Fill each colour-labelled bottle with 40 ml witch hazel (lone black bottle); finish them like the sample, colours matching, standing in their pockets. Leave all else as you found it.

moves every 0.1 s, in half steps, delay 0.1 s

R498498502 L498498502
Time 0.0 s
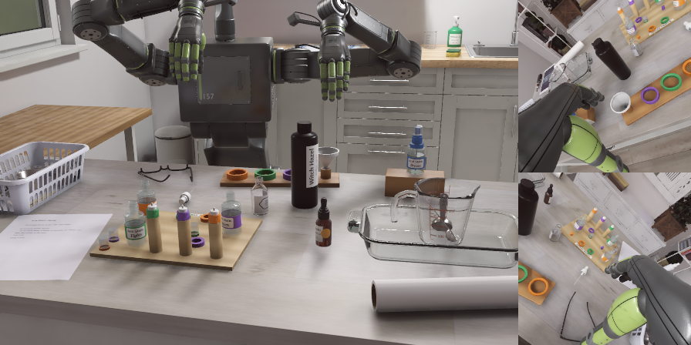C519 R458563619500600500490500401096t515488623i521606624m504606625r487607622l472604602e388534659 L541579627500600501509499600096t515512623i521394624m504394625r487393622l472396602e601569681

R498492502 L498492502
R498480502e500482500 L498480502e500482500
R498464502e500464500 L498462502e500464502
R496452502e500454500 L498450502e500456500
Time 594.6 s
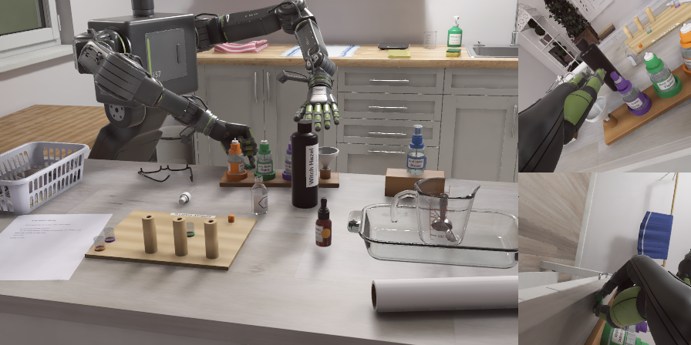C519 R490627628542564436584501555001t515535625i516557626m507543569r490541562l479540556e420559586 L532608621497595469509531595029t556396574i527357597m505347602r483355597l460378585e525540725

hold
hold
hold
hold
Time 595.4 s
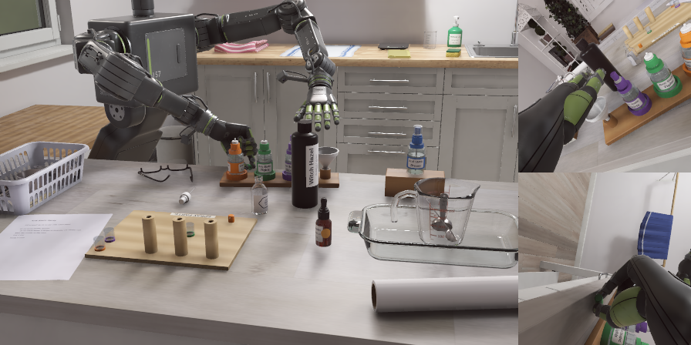C519 R490627628542564436584501555001t515535625i516557626m507543569r490541562l479540556e420559586 L532608621497595469509531595029t556396574i527357597m505347602r483355597l460378585e525540725

hold
hold
hold
hold
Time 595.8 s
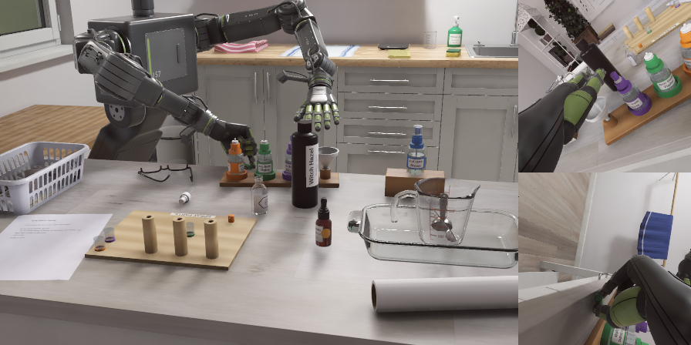C519 R490627628542564436584501555001t515535625i516557626m507543569r490541562l479540556e420559586 L532608621497595469509531595029t556396574i527357597m505347602r483355597l460378585e525540725

hold
hold
hold
hold
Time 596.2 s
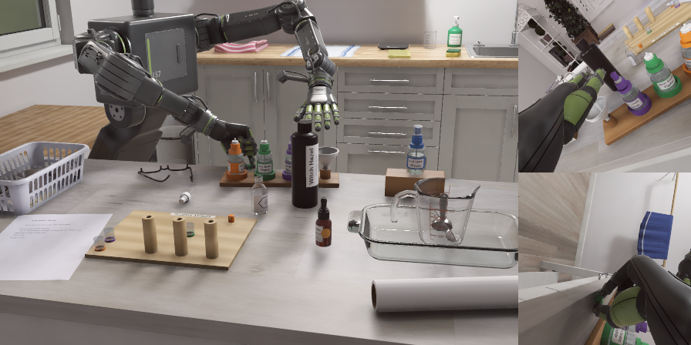C519 R490627628542564436584501555001t515535625i516557626m507543569r490541562l479540556e420559586 L532608621497595469509531595029t556396574i527357597m505347602r483355597l460378585e525540725

hold
hold
hold
hold
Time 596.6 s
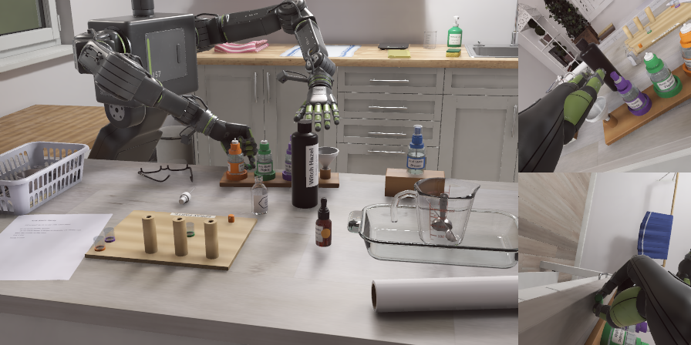C519 R490627628542564436584501555001t515535625i516557626m507543569r490541562l479540556e420559586 L532608621497595469509531595029t556396574i527357597m505347602r483355597l460378585e525540725

hold
hold
hold
hold
